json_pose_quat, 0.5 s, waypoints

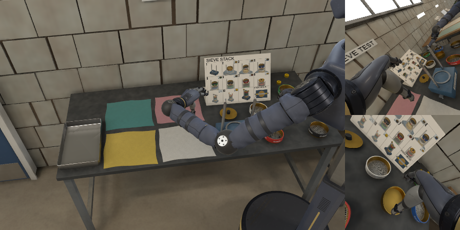R 331 -314 110, 0 0 -100, 87 -50 0, 96, tips 15 -10 124, 21 104 125, 4 104 125, -12 104 121, -27 101 104. L 552 205 332, 2 -57 -82, -3 82 -58, 96, tips 15 12 123, 21 -106 124, 4 -106 125, -13 -107 122, -28 -104 102. Base. Camera -143 1088 1324, 51 -51 -69, -73 -69 -3
{"right": {"position": [0.331, -0.314, 0.110], "rotation": [0.002, 0.865, 0.502, 0.000], "gripper": 0.096, "thumb": [0.015, -0.010, 0.124], "index": [0.021, 0.104, 0.125], "middle": [0.004, 0.104, 0.125], "ring": [-0.012, 0.104, 0.121], "little": [-0.027, 0.101, 0.104]}, "left": {"position": [0.552, 0.205, 0.332], "rotation": [0.006, -0.016, 0.953, -0.301], "gripper": 0.096, "thumb": [0.015, 0.012, 0.123], "index": [0.021, -0.106, 0.124], "middle": [0.004, -0.106, 0.125], "ring": [-0.013, -0.107, 0.122], "little": [-0.028, -0.104, 0.102]}, "base": [0.000, 0.000, 0.000]}

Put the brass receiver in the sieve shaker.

{"right": {"position": [0.320, -0.324, 0.080], "thumb": [0.014, -0.025, 0.116], "index": [0.021, 0.118, 0.117], "middle": [0.004, 0.118, 0.118], "ring": [-0.012, 0.118, 0.114], "little": [-0.029, 0.116, 0.094]}, "left": {"position": [0.552, 0.205, 0.331]}}
